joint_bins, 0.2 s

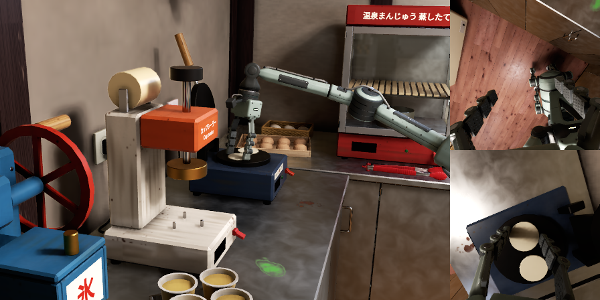R joints -49 123 46 35 116 -95 -45, 565 -660 135, 19 6 -98, 31 -95 0, 65. L joints 160 32 -132 81 -37 105 -146, 467 215 315, 0 0 -100, 0 -100 0, 116. Torso joints 233. Camera 1135 763 563, -33 -90 -27, -94 34 2

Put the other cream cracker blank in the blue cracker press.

127 128 128 129 128 129 128 134 128 128 128 128 128 128 128 255 128
